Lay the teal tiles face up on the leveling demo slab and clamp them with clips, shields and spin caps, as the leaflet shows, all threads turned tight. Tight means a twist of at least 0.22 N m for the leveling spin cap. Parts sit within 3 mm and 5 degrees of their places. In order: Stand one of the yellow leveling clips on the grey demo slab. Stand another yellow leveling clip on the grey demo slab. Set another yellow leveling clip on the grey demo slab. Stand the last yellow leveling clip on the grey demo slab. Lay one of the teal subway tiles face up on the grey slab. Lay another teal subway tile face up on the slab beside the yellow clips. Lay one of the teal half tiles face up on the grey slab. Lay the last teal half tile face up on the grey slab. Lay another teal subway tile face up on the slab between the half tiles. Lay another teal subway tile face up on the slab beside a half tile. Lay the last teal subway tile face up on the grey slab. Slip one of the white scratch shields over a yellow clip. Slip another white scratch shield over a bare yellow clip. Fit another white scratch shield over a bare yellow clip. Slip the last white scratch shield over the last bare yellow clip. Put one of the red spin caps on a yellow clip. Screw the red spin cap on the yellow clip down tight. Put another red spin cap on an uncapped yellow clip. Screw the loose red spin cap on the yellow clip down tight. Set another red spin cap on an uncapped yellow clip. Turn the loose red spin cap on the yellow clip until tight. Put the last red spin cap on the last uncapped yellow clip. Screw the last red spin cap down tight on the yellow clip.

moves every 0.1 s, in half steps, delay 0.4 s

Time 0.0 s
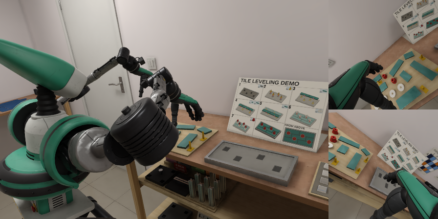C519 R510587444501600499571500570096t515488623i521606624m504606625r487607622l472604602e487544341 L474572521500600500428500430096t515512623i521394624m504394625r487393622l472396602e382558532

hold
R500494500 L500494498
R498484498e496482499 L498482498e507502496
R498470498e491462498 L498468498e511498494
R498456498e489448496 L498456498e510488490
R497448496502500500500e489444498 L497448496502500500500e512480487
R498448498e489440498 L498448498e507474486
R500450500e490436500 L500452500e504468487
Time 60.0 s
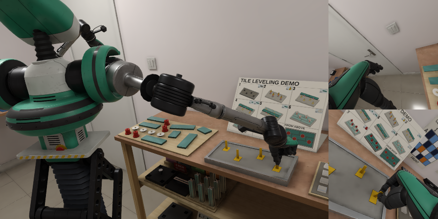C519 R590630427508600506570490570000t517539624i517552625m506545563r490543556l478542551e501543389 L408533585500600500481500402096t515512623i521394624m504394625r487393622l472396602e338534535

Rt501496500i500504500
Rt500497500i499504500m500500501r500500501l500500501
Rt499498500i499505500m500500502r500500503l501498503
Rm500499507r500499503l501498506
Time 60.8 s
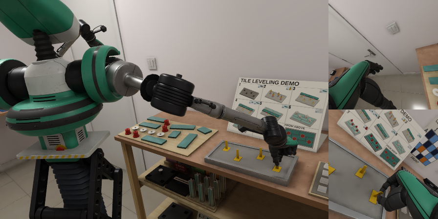C519 R590630427508600506570490570002t516534624i516558625m506545564r490542557l478542552e501543389 L408533585500600500481500402096t515512623i521394624m504394625r487393622l472396602e338534535

R500472500r500500502l500500502
R500484500m500501502
R500494500l500501501
hold
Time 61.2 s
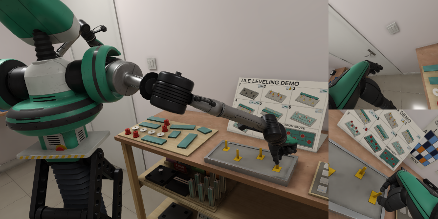C519 R590628427508600506570490570003t516533624i516560625m506542570r490540564l479539557e501541388 L408533585500600500481500402096t515512623i521394624m504394625r487393622l472396602e338534535

hold
Rt499499501m500500501
Rt499495502i500507502m499500505
Rt499482503i499521503m499504521
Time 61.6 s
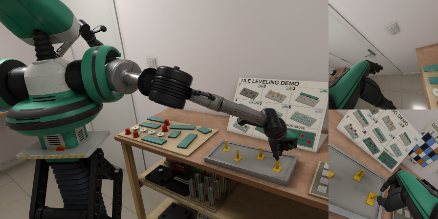C519 R590624427508600506570490570004t516533624i515561625m507543573r490540566l478539559e500538387 L408533585500600500481500402096t515512623i521394624m504394625r487393622l472396602e338534535

Rt500467501i504534501m498525542
Rt500462498i507535498m498550546
Rt501471496i507525496m500560529
Ri505513497m502538509
Rm502520500
hold
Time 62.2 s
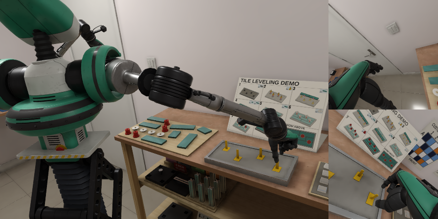C519 R590624427508600506570490570032t515517627i515581628m505547596r490540566l478539559e500538387 L408533585500600500481500402096t515512623i521394624m504394625r487393622l472396602e338534535

R498498502500498500500t500506501i501498501m501497500
R490484510498494500500t500512501i501492501m500489500
R478468523498486500500t499516501i500488501m500489500
R454470548498470500500t499513500i500488500m500488500e489490488
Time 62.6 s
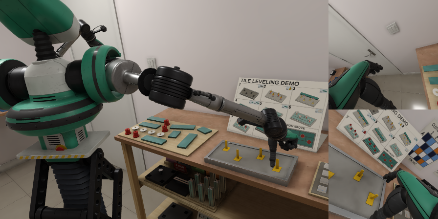C519 R590624427508600506570490570096t515489623i523606624m506603625r490540566l478539559e500538387 L408533585500600500481500402096t515512623i521394624m504394625r487393622l472396602e338534535

R435484572500454500500t500512500i500489500m500488500e488500490
R423492585500446502500t500507500i500489500m500489500e493502495
R420498587498444502500t500507500i500497500m500499500e500502502
R420496587498444502500t500501500i500499500m500499500e507502507
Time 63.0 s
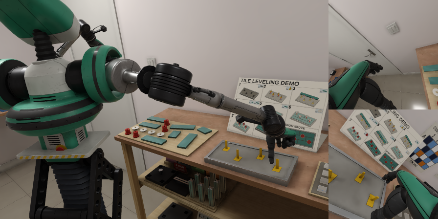C519 R588621429508600505567491574083t515499624i524598626m506596625r490540566l478539559e500535387 L408533585500600500481500402096t515512623i521394624m504394625r487393622l472396602e338534535

R420498589498444502500i501500500e515504513
R420496587498444502500t500503500i500496500m500496500e522502520
R418502588498444500500t500508500i500494500m500494499r500500497l501500498e525504524
R420500587498444500500t500499500i500498500m500498500r500500501l501500500e528504527
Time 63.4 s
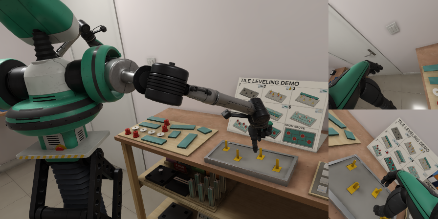C519 R574618445505600507538492592059t515511624i524585625m506585625r490540566l478539559e499535385 L407533585500600500481500402096t515512623i521394624m504394625r487393622l472396602e338534535

R420498587498446500500t500497500r500500501l500500501e536502538
R420500587498446502500i500501500e540502545
R418502588498444502500e543504553
R420500587498444500500e545504560
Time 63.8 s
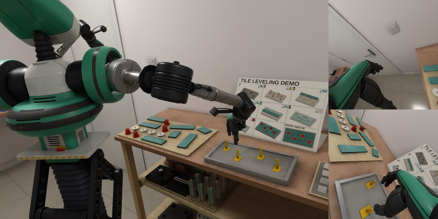C519 R558618463502600506500494600054t515514624i524583625m506583625r490540565l479539559e502535389 L407533585500600500481500402096t515512623i521394624m504394625r487393622l472396602e338534535

R420502587498446500500e545502571
R420504587498446500500e545502581
R420504587498446500500e542502589
R424510580500448498500
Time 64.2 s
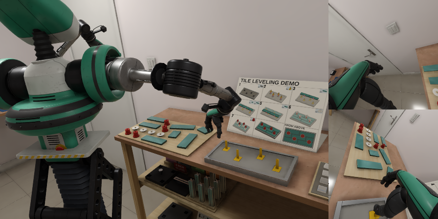C519 R541618481499600505462495592057t515511624i524583625m506582625r490540566l478539560e510536397 L407533585500600500481500402096t515512623i521394624m504394625r487393622l472396602e338534535

R433522573500454498500
R454534548500470500500
R478540523500486500500
R495530505500496500500
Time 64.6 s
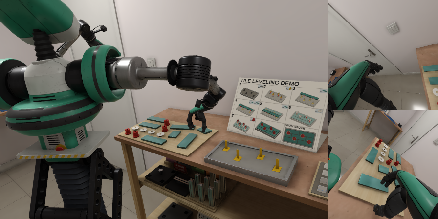C519 R525619499498600502429497571057t515511624i524583625m506582625r490540566l478539560e519536414 L408533585500600500481500402096t515512623i521394624m504394625r487393622l472396602e338534535

hold
hold
hold
R498518498
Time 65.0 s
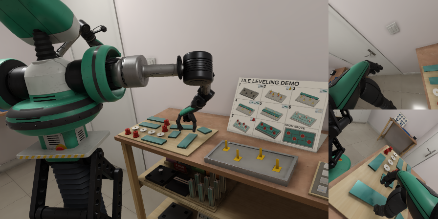C519 R516625510498600501415498553057t515511624i524583625m506582625r490540566l478539560e524536430 L408533586500600500481500402096t515512623i521394624m504394625r487393622l472396602e338534535

R498538498502500502500
R498546498
R498542498
R498536498
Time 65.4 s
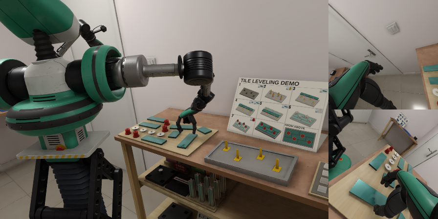C519 R516627510498600501415498552057t515511624i524583625m506582625r490540566l478539560e524536431 L408533585500600500481500402096t515512623i521394624m504394625r487393622l472396602e338534535

R500530498500502500500
R500516500
hold
R500506498t500506500i500495500m500495500
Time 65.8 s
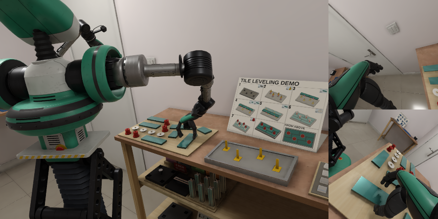C519 R515635510497600502415497552057t515511624i524583625m506582625r490540566l478539560e525537436 L408533585500600500481500402096t515512623i521394624m504394625r487393622l472396602e338534535

Rt500506500
Ri500495500m500495500
Ri500495500m500495500
Rt500505500i500495500m500498500
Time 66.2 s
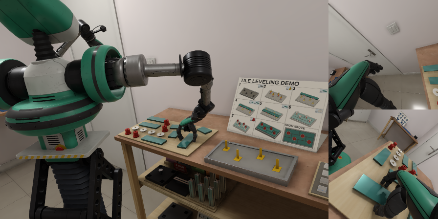C519 R515638510498600502415497553057t515511624i524583625m506582625r490540566l478539560e525537438 L407533585501600500481500402096t515512623i521394624m504394625r487393622l472396602e338534535

Rt500501500i500495500m500500499
Ri500495500m500501500
Rt500505500i500498500m500497500
Rt500512499i499496499m500494499r500500498l501500498
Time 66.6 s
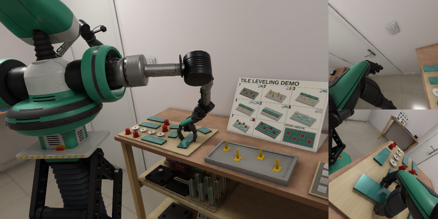C519 R515638509498600502415498553051t515512624i524577625m506577626r490540566l478539560e525537438 L407533585501600500481500402096t515512623i521394624m504394625r487393622l472396602e338534535

R500506498t501519498i499494498m500491498r500500497
Rt501523497i499491498m500491497l501500497
Rm500493498r500500497l501500497
R496500501t501523497i499491499m500492498r500500497
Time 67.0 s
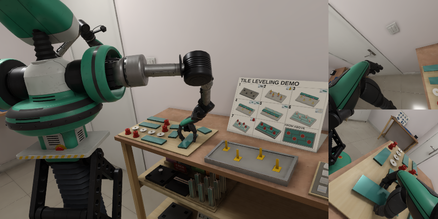C519 R515638510498600502415498553048t515511624i524573626m506575625r490540566l478539560e525537438 L407533585501600500481500402096t515512623i521394624m504394625r487393622l472396602e338534535

R496488501i499491498l501500498
R498478500i499490498m500491498r500500497l500500498
R500470500l500500498
R500476498
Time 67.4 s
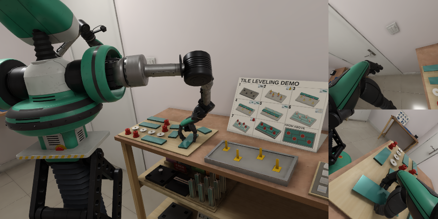C519 R515638509499600501415498553043t515513624i524571625m506572624r490540563l479539556e525537438 L407533585501600500481500402096t515512623i521394624m504394625r487393622l472396602e338534535

Rm499490497r500501497l500501498
R500494500
hold
hold
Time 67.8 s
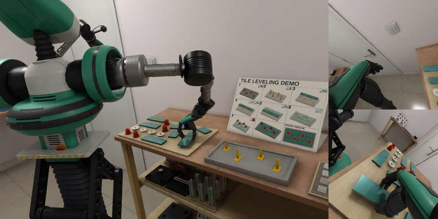C519 R515635509497600502415497553043t515515624i524572625m507573625r490540560l479539554e525537435 L408533585500600500481500402096t515512623i521394624m504394625r487393622l472396602e338534535

R500470500t502522496r500501499l500501499
R501442494500496500500
R505430475500486500500
R512438449498472500500r499501499
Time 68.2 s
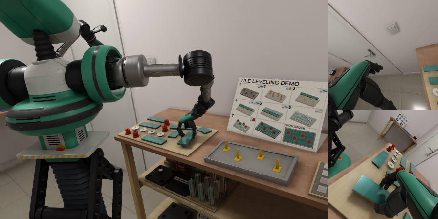C519 R515634509497600502415496553043t515515624i524572625m506572625r490541557l478540552e525536434 L408533585500600500481500402096t515512623i521394624m504394625r487393622l472396602e338534535

R522460426498458500500
R532482414496448501500
R544496416496442501500
R555498428496440501500
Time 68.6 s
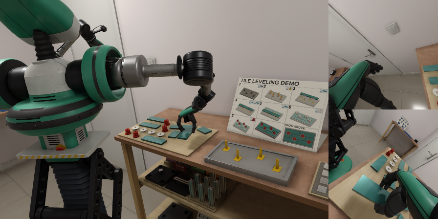C519 R516623506497600502412496547043t515515624i524572625m506572625r490542556l478541551e524536428 L408533585500600500481500402096t515512623i521394624m504394625r487393622l472396602e338534535

R566498444496440499500
R577500456494440499500
R587500466496440499500
R592500471496440499500
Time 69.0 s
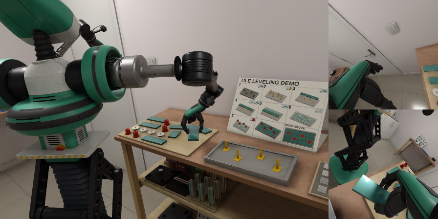C519 R523619490497600500401497513043t515515624i524572625m506572625r489542556l478541551e522535422 L408533585500600500481500402096t515512623i521394624m504394625r487393622l472396602e338534535

R595502473495442497500
R597502475495442497500
R597504476497442496500
R593510477497444496500e498506560
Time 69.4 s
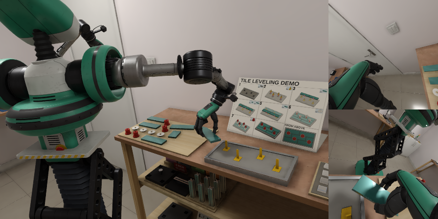C519 R539619481498600497404497472043t515515624i524572625m506572625r489542556l478541551e524535430 L408533585500600500481500402096t515512623i521394624m504394625r487393622l472396602e338534535

R570526484497458496500
R545540491499472496500
R522550496500486498500
R508546498
